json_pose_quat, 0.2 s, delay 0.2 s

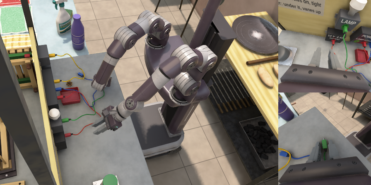R 377 -115 18, -32 -63 -71, -89 45 0, 27. L 524 274 199, 71 -2 -71, -2 -100 1, 27. Base. Camera 669 806 1324, -29 -49 -82, -94 31 14
{"right": {"position": [0.377, -0.115, 0.018], "rotation": [0.327, 0.483, -0.787, 0.201], "gripper": 0.027}, "left": {"position": [0.524, 0.274, 0.199], "rotation": [0.007, 0.924, -0.006, 0.382], "gripper": 0.027}, "base": [0.000, 0.000, 0.000]}

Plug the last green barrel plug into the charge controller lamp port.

{"right": {"position": [0.376, -0.116, 0.017], "gripper": 0.000}}
